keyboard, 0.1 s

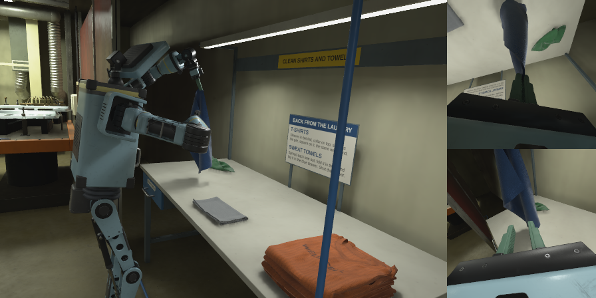R -138 248 1618, 3 27 96, 100 0 -3, 28. L -138 16 1893, 35 91 21, -4 -21 98, 3. Base. Camera 1404, 1 20 98, 100 -6 0

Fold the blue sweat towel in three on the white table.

L> x3
